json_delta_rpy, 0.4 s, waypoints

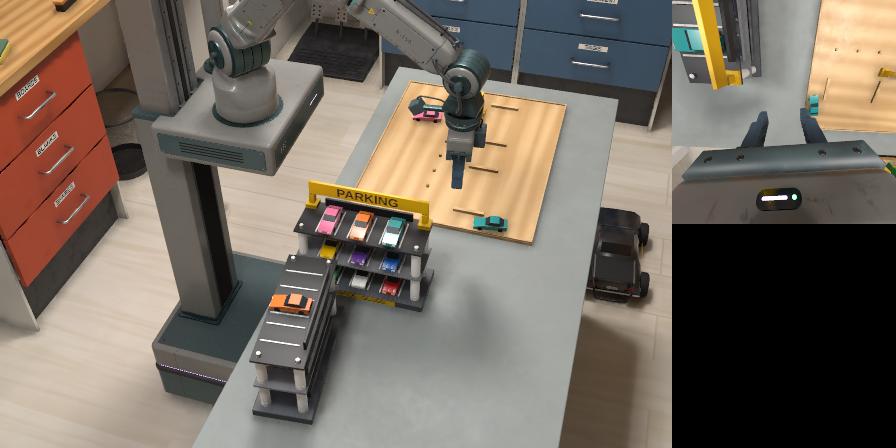R 593 -186 1043, 0 0 -100, -13 99 0, 46. Base. Camera 801 -1412 2041, -26 69 -67, 95 32 -4

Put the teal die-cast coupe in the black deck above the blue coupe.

{"arm": {"position": {"x": 55.4, "y": 93.4, "z": -126.5}, "rotation": {"roll": 0.1, "pitch": 0.0, "yaw": 0.5}}, "base": {"forward": 0.0, "left": -0.1, "turn_left": 0.0}}
